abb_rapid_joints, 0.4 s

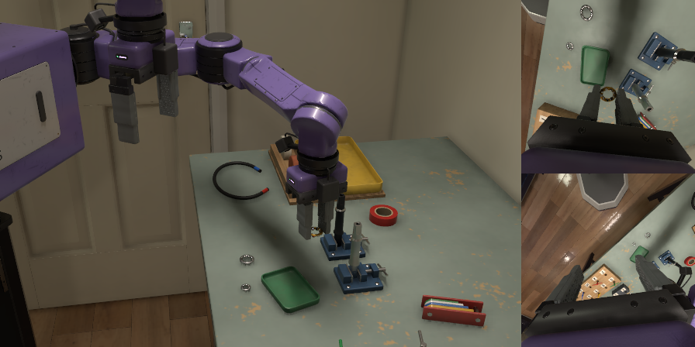R joints 151 15 58 92 116 102 -156, 423 -27 386, 0 0 -100, 0 100 0, 94. L joints 90 27 88 66 57 106 146, 621 163 138, 1 0 -100, 64 76 1, 29. Torso joints 763. Camera 887 -689 730, -35 81 -48, 92 40 0
T_ROB_R: MoveAbsJ [151.2,14.9,57.5,92.0,116.5,101.8,-155.7], vmax, fine, tool0;
T_ROB_R: g_MoveTo 94.0;
T_ROB_L: MoveAbsJ [90.1,26.9,87.7,66.3,56.8,106.2,145.7], vmax, fine, tool0;
T_ROB_L: g_MoveTo 29.3;
Set_torso [763.2];

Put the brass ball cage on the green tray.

T_ROB_R: MoveAbsJ [151.2,14.9,57.5,92.0,116.4,101.7,-155.7], vmax, fine, tool0;
T_ROB_L: MoveAbsJ [79.7,27.5,89.5,72.8,52.4,99.0,155.3], vmax, fine, tool0;
T_ROB_L: g_MoveTo 26.6;
